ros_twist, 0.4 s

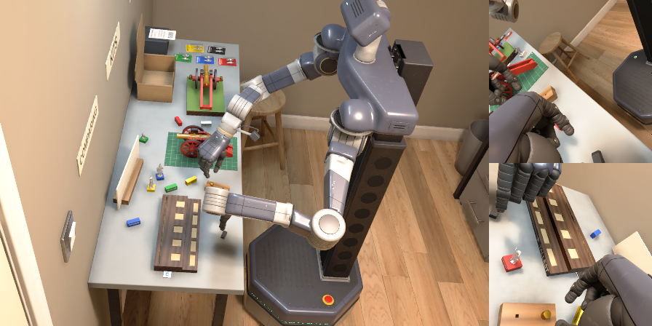R 460 121 894, 1 2 -100, 69 72 2, 11, tips 15 28 124, 15 66 125, 6 43 74, -10 40 66, -21 39 59. L 414 318 885, 0 -1 -100, 26 96 -1, 22, tips 15 -21 124, 15 -73 125, 6 -43 74, -10 -40 66, -21 -39 60. Base. Camera 523 1370 2138, -10 -72 -69, -99 2 12

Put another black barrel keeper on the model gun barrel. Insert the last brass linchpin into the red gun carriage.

right_twist: {linear: {x: -0.005, y: 0.020, z: -0.017}, angular: {x: 0.00, y: 0.01, z: -0.04}}
right_gripper: {position: 0.011}
right_thumb: {thumb_x: 0.000, thumb_y: 0.000, thumb_z: 0.000}
right_index: {index_x: 0.000, index_y: 0.000, index_z: 0.000}
right_middle: {middle_x: 0.000, middle_y: 0.000, middle_z: 0.000}
right_ring: {ring_x: 0.000, ring_y: 0.000, ring_z: 0.000}
right_little: {little_x: 0.000, little_y: 0.000, little_z: 0.000}
left_twist: {linear: {x: -0.009, y: 0.030, z: -0.019}, angular: {x: 0.00, y: -0.01, z: -0.18}}
left_gripper: {position: 0.022}
left_thumb: {thumb_x: 0.000, thumb_y: 0.000, thumb_z: 0.000}
left_index: {index_x: 0.000, index_y: 0.000, index_z: 0.000}
left_middle: {middle_x: 0.000, middle_y: 0.000, middle_z: 0.000}
left_ring: {ring_x: 0.000, ring_y: 0.000, ring_z: 0.000}
left_little: {little_x: 0.000, little_y: 0.000, little_z: 0.000}
cmd_vel: {linear: {x: 0.000, y: 0.000}, angular: {z: 0.000}}
